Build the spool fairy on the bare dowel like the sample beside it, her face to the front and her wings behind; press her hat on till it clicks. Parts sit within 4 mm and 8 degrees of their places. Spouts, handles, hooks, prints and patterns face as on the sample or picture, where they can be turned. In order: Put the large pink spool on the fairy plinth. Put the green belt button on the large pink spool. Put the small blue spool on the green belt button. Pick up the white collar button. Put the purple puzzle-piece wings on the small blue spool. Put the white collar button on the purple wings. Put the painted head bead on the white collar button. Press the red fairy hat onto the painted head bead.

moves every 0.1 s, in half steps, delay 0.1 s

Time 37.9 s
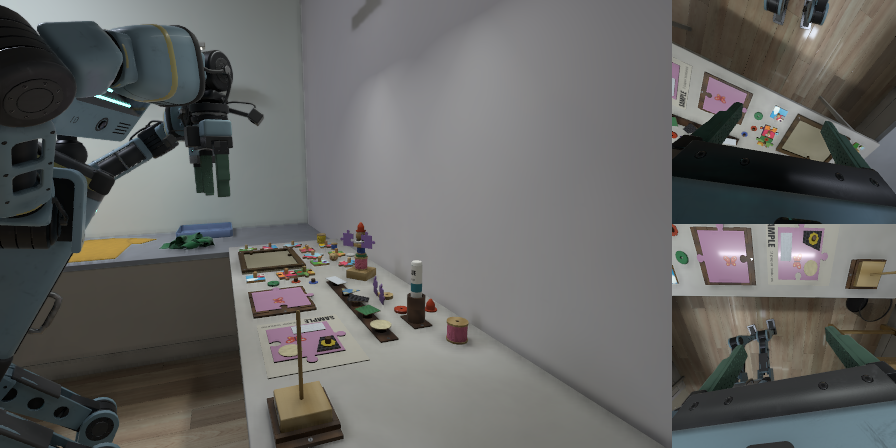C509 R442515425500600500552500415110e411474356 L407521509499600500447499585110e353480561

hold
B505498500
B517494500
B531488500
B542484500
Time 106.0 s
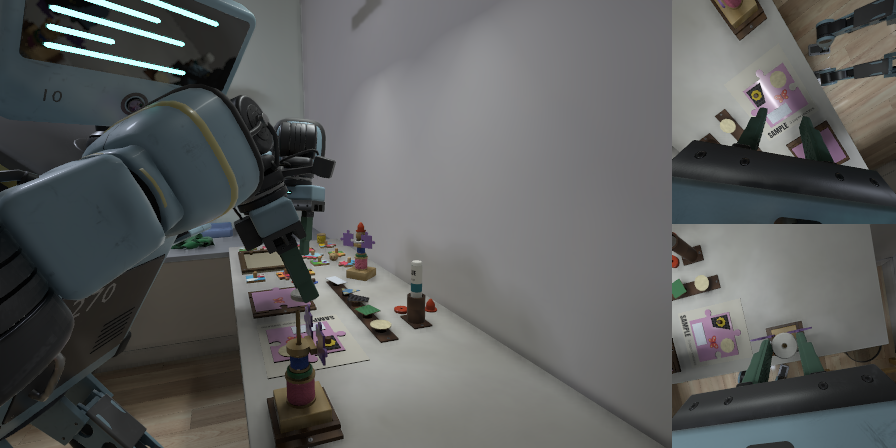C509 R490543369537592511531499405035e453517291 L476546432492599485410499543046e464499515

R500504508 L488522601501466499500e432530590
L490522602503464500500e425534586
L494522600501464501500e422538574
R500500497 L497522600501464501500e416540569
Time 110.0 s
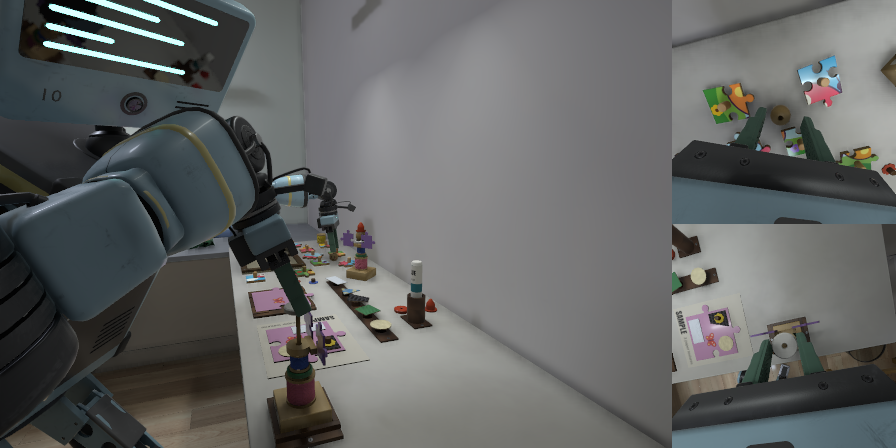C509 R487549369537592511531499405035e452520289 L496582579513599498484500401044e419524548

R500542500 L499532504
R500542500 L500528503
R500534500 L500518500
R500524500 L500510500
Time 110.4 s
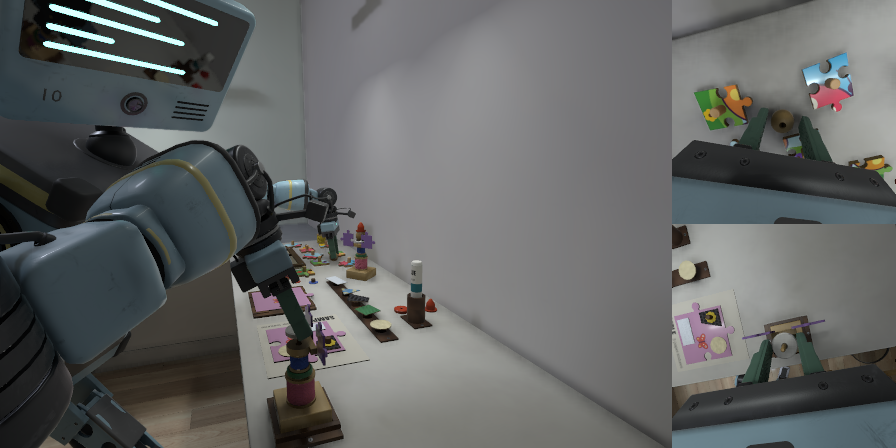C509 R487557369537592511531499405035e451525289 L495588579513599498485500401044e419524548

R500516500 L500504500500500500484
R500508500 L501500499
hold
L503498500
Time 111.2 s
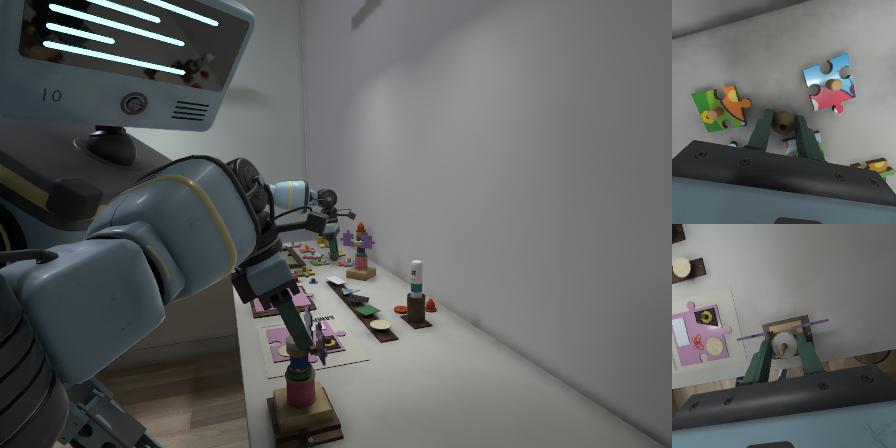C509 R487559369537592511531499405035e451526288 L496588579514599499485501401031e419524548

hold
hold
hold
R500502500500500500513
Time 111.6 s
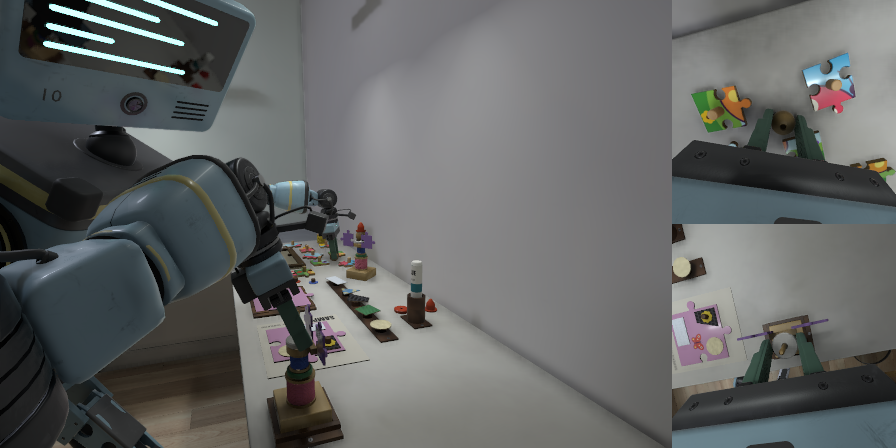C509 R487559369537592511531499405034e451526288 L496588579513599499485501401031e419524548

hold
hold
hold
R497492500 L500492500
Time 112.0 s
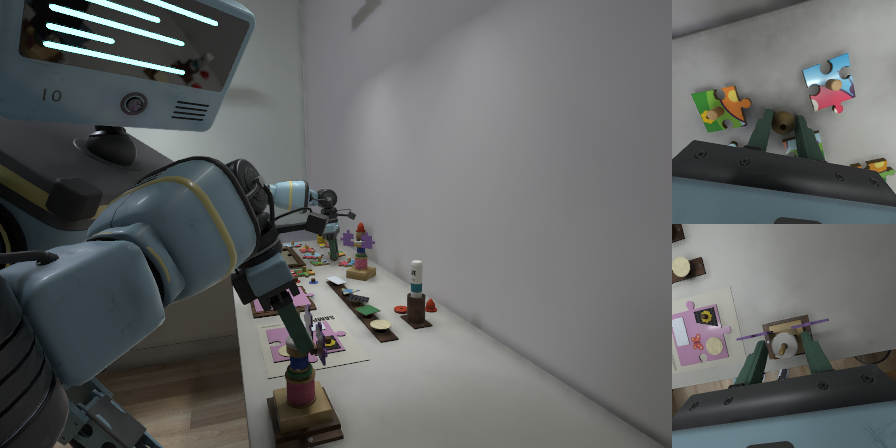C509 R487560369537592511531499405047e451526288 L496588579513599499485501401031e419524548

R494480497 L500478500
R487462487 L497458492499500499500
R479440476e483462480 L494436477
R477438455 L488426458499504501500
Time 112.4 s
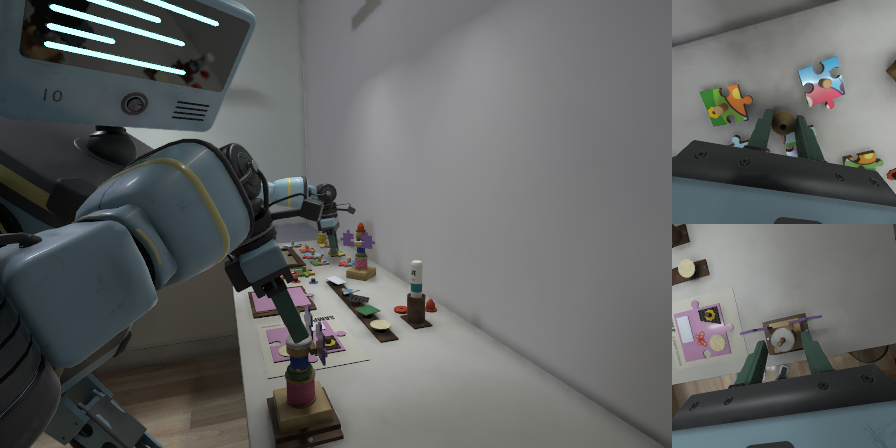C509 R484551366537592511531499405047e449521286 L495579577514599498485500401031e417524549

R482456427 L482430435499512501500
R492484405 L478442417500516500500
R500510400 L475454408500518500500
R506528405 L473468404499516501500
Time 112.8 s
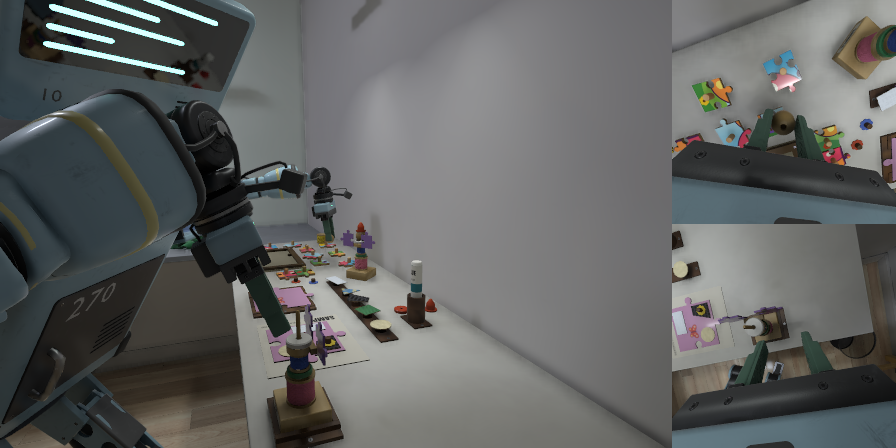C509 R482547347537592511531499405047e434521273 L491566560514599497474501404031e409524550

R509536414 L476480401499514501500e479508502
R506534433500502500507e436510468 L475486400499516501500e484508502
R502528460 L473488398499516501500e489506500
R501520482 L475490397499516501500e494502500
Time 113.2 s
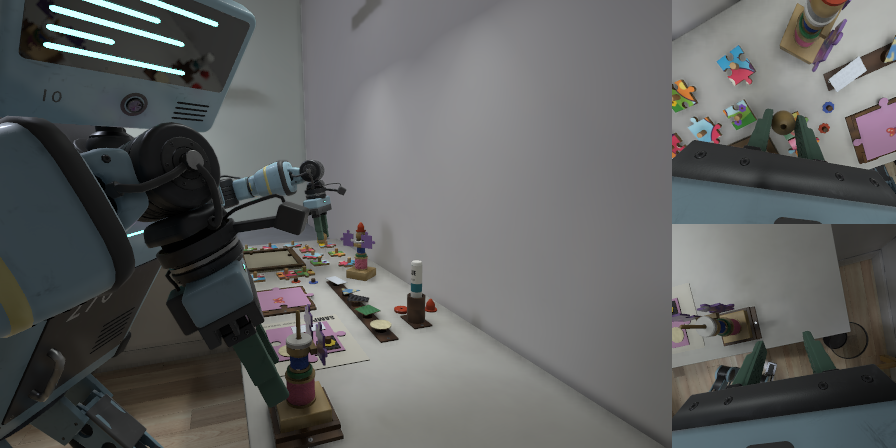C509 R484554333537592511531499405054e421524265 L486562538513599496463501407031e405525550

L475492397499516501500
L475488397497516500500
L473490396497516500500
L475490397499518501500
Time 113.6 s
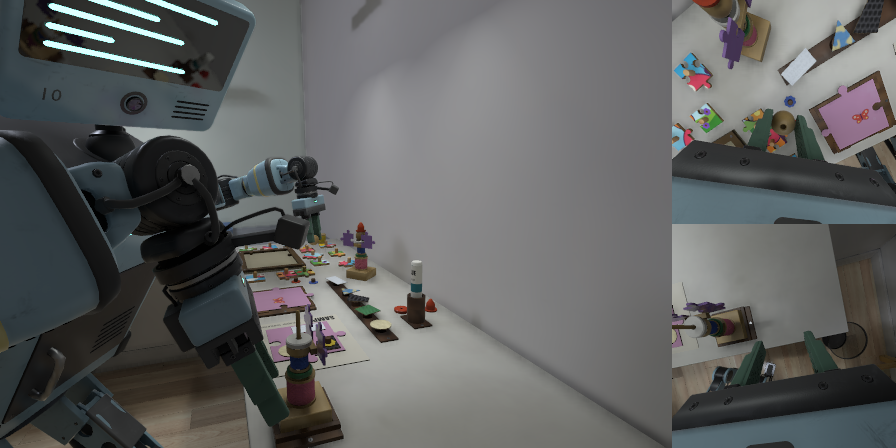C509 R484555332537592511531499405054e420525265 L480559515513599494452501412031e406525550

L476490396499518501500
L479488396499516501500
L480488394499516501500
L485488396497516500500
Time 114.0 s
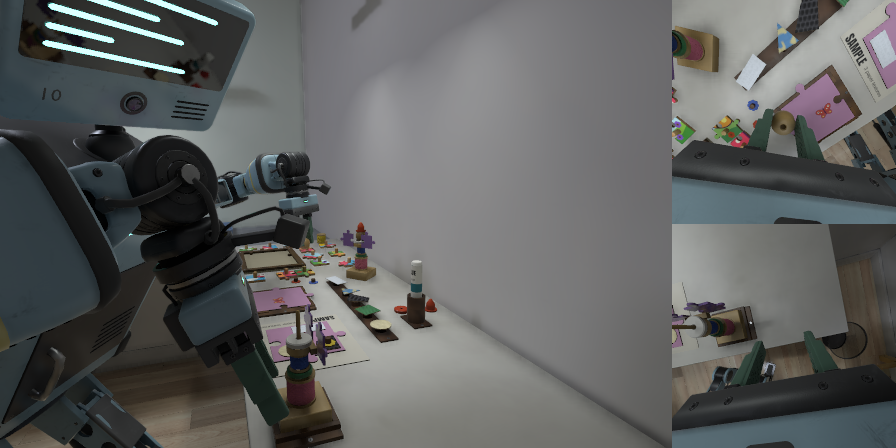C509 R484555332537592511531499405054e420525265 L476557493511599493441501419031e417521549

L487488395499516499500
L490486395500518500500e586468469
L493486395499518501500e590460459
L496486393499516501500e594458449
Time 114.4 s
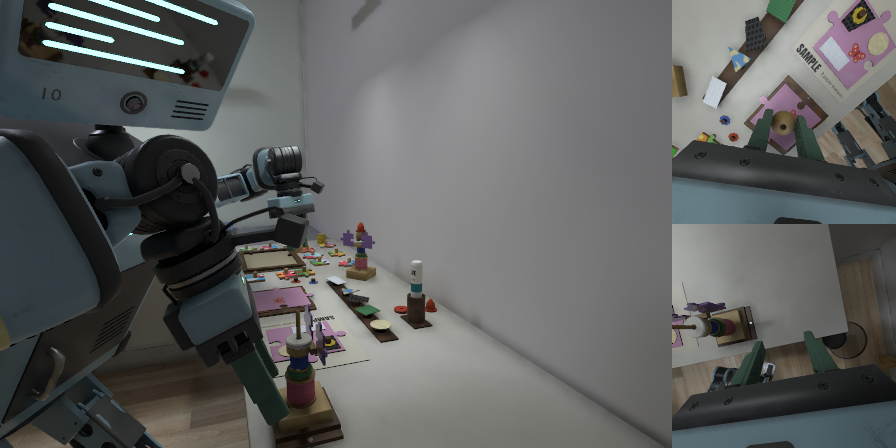C509 R484555332537592511531499405054e420525265 L474554470510599491431501427031e435514542

L499486393499516501500e595458437
L502484395497516500500
L506484397499516499500
L507486395500516500500
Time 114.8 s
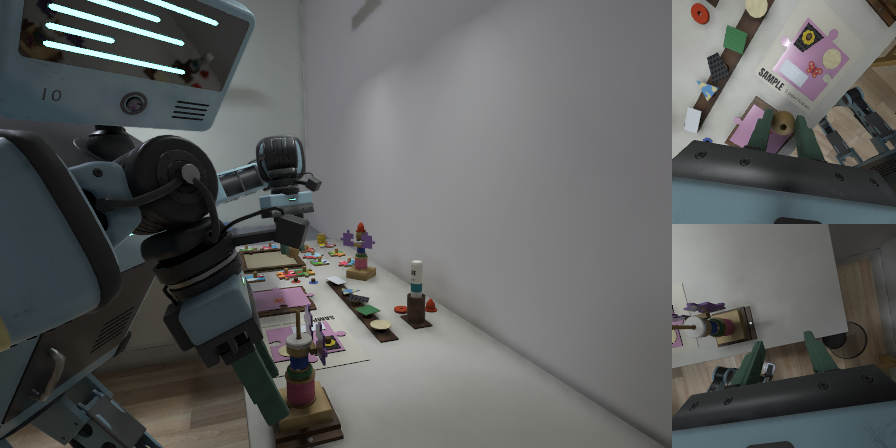C509 R484555332537592511531499405054e420525265 L475550447509599490423501436031e456506527

L510484395499516501500
L510484395497516500500e560472407
L509484397499516499500e550470406
L509484397499516499500e544476403
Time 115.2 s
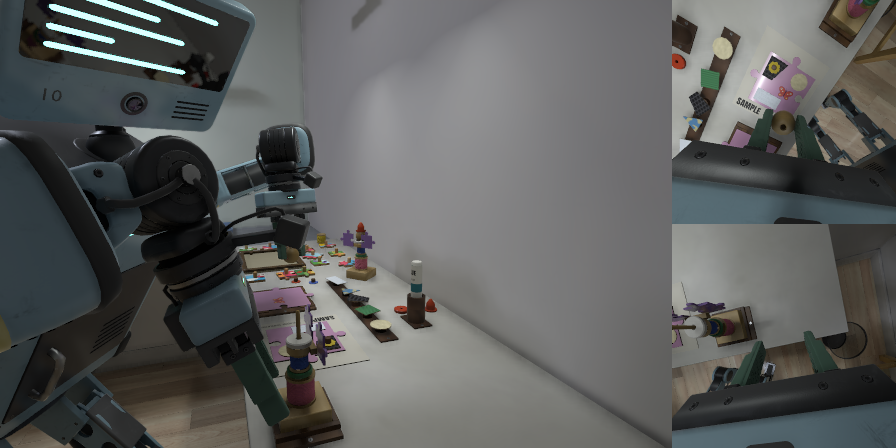C509 R484555332537592511531499405054e420525265 L477547424507599489416500446031e471499506

L510484395500516500500e538482401
L510486398500514500500e531488399
L510488398499514499500e523490402
L513488398497514500500e516492404
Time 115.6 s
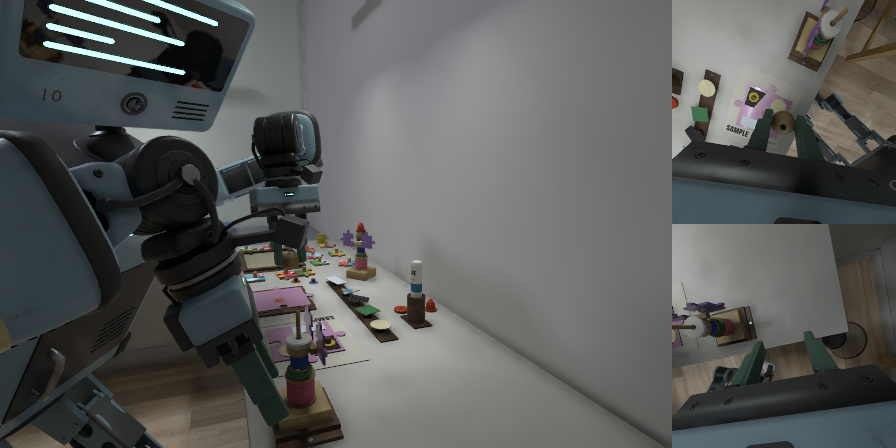C509 R484555332537592511531499405054e420525265 L480544401506599488410500456031e478496483

L513490398499514501500e510494401
L513494401500514500500
L515500408499516499500
L513504426499514499500
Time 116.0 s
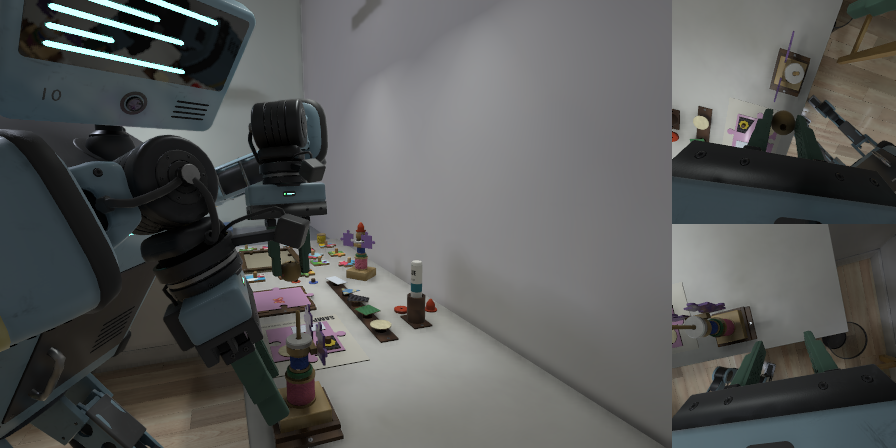C509 R484555332537592511531499405054e420525265 L484542379504599488406500467031e480496462

L511504455499510499500
L508504477499508499500
hold
hold
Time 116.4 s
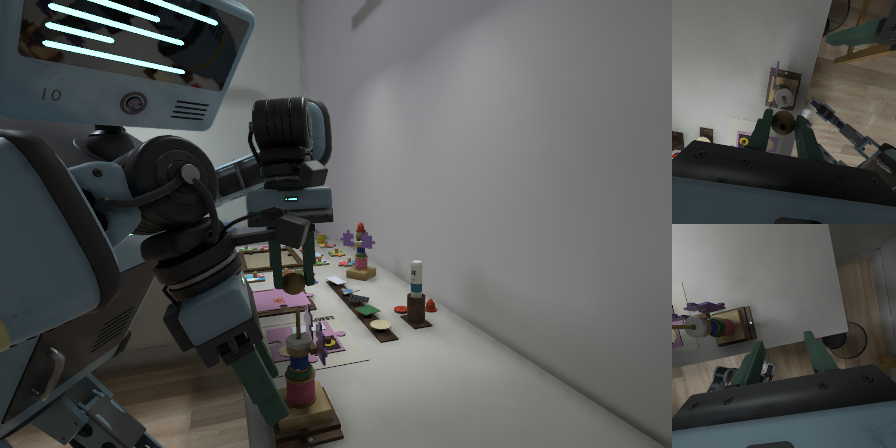C509 R484555332537592511531499405054e420525265 L485543372504599487404500472031e479497455

hold
hold
hold
hold
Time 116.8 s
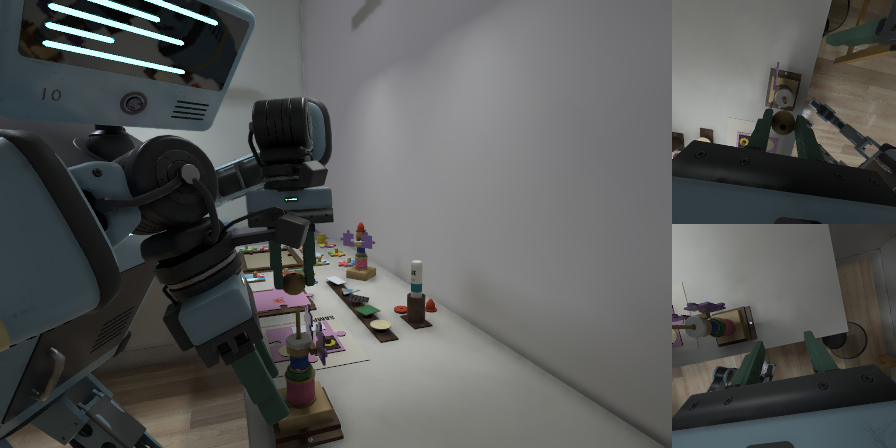C509 R484555332537592511531499405054e420525265 L485543372504599487404500472031e479497455

hold
L504504490
L505510480
L505514477
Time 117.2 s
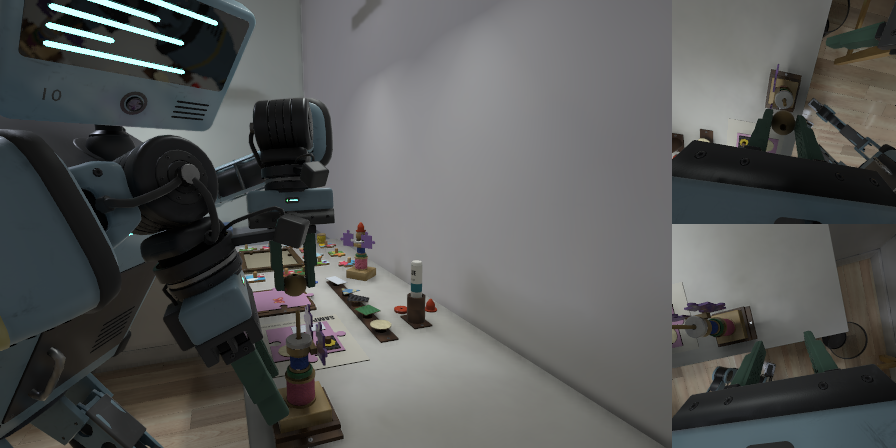C509 R484555332537592511531499405054e420525265 L486544370504599487404500472031e479498453

L505516480
L503518489
L500520497
L500526500
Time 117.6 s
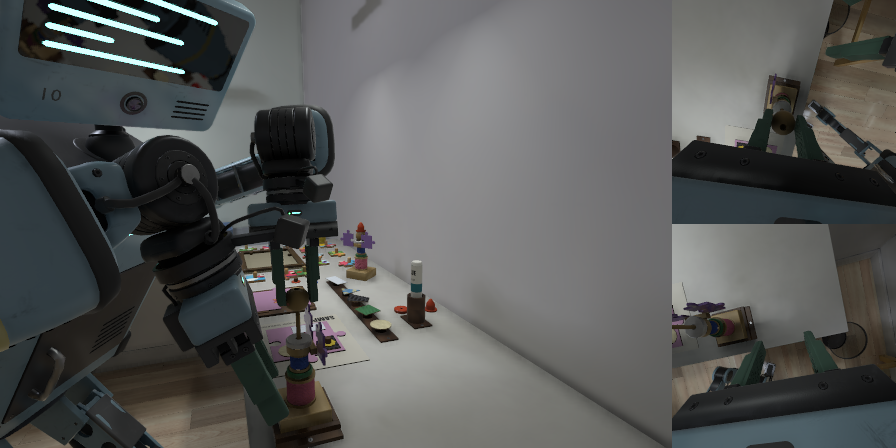C509 R484555332537592511531499405054e420525265 L487548367504599487404501472031e480500451

L500532500
L500534500
L500532500
L500526500
